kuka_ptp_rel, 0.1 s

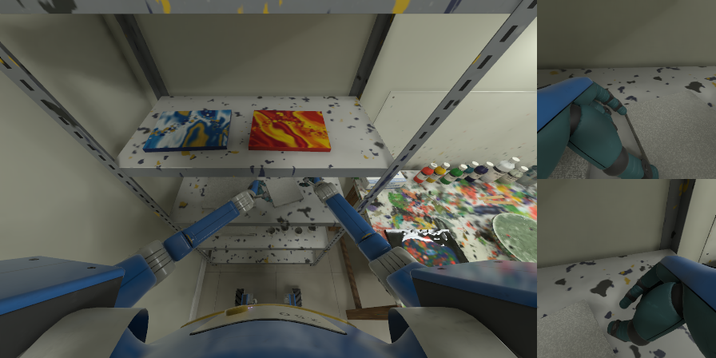R joints 20 20 -25 65 5 -27 83, 673 -176 132, 37 54 -76, 82 -57 0, 12, tips 15 28 125, 15 65 125, 7 44 74. L joints 24 19 -47 72 -3 -30 96, 609 6 131, 21 -60 -77, -95 -31 -1, 54, tips 16 1 125, 15 -94 125, 6 -43 74. Torso joints 827. Base. Head 0 52. Camera 129 -1 851, 61 0 -79, 0 -100 0

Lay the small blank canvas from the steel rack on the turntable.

R: PTP_REL {A1 0.09, A2 0.04, A3 -0.02, A4 -0.19, A5 0.14, A6 0.17, A7 -0.12}
R: GRIP(12.0)
L: PTP_REL {A1 -0.12, A2 -0.07, A3 0.14, A4 0.08, A5 -0.14, A6 -0.18, A7 0.15}
L: GRIP(54.1)
